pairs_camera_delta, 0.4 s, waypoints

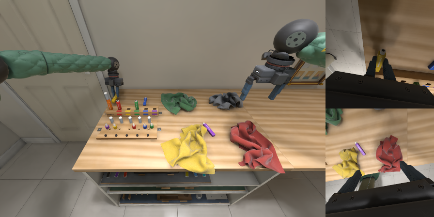R 384 -48 481, 0 77 64, 100 -2 2, 110. L -336 -97 854, -4 92 39, 99 8 -9, 19. Base. Camera 532, 0 -77 -64

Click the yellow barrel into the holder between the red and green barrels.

R: position x=+0 y=+0 z=+0 rotation rx=+0.0 ry=+0.0 rz=+0.0 | L: position x=+41 y=-40 z=-96 rotation rx=+28.6 ry=-0.2 rz=-4.1 grip=-19 | base forward=+0 left=+0 turn_left=+0.0
